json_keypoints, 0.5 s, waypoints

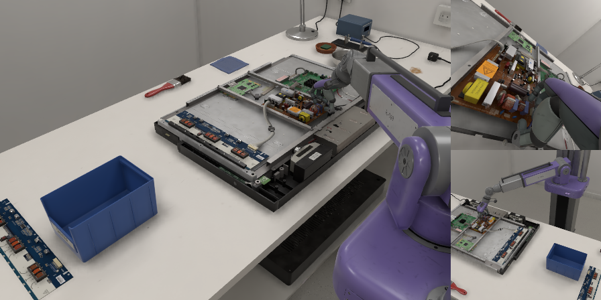R 589 -463 867, -4 1 -100, 96 -27 -4, 21, tips 16 20 105, 16 76 105, 6 36 87, -9 31 78, -19 32 71. Camera -45 626 1596, 57 -56 -59, -71 -70 -2
{"arm": {"points": [593.3, -464.1, 986.9, 569.0, -457.9, 867.7, 608.5, -469.0, 866.2], "thumb": [16.2, 19.8, 105.5], "index": [16.5, 75.9, 105.3], "middle": [6.0, 35.8, 87.2], "ring": [-9.2, 31.3, 78.3], "little": [-18.7, 32.0, 70.6]}}

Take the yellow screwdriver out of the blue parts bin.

{"arm": {"points": [592.8, -464.0, 1059.3, 568.4, -457.7, 940.2, 608.2, -468.9, 938.6], "thumb": [16.4, 20.5, 104.7], "index": [16.6, 76.3, 104.9], "middle": [5.9, 36.0, 87.4], "ring": [-9.3, 31.2, 77.9], "little": [-18.2, 32.2, 71.1]}}
